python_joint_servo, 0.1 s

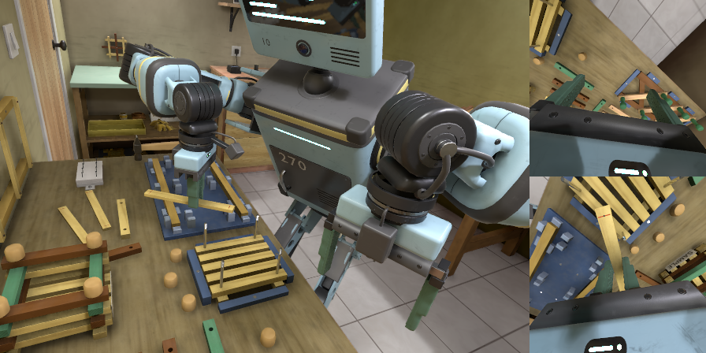R joints 141 25 -95 108 -74 87 -39, 452 -64 136, 1 0 -100, 86 50 1, 18. L joints 144 57 -90 100 105 -105 45, 500 329 209, 0 0 -100, 0 100 0, 110. Torso joints 320. Base. Camera 832 399 505, -71 -54 -45, -64 76 11
right.servo_j([2.463, 0.431, -1.662, 1.877, -1.286, 1.525, -0.673])
right.gripper.move(0.018)
left.servo_j([2.521, 0.998, -1.576, 1.743, 1.829, -1.836, 0.781])
left.gripper.move(0.110)
torso.move(0.320)
base.move(0.000, 0.000, 0.000)

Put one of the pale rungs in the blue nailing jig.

right.servo_j([2.447, 0.485, -1.643, 1.998, -1.292, 1.524, -0.768])
right.gripper.move(0.000)
